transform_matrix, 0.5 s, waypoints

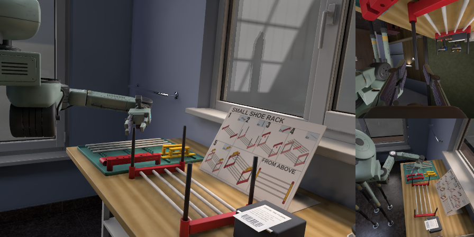R 566 62 970, -57 -80 -18, 80 -59 10, 41. Base. Camera 94 -875 1200, 57 81 -18, 82 -56 7
matrix: 0.188 0.802 -0.567 0.566 0.090 -0.589 -0.803 0.062 -0.978 0.100 -0.183 0.970; gripper: 0.041
base: 0.000 0.000 0.000

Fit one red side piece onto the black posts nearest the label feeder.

matrix: 0.646 0.517 -0.562 0.574 0.196 -0.823 -0.533 0.075 -0.738 0.234 -0.633 0.948
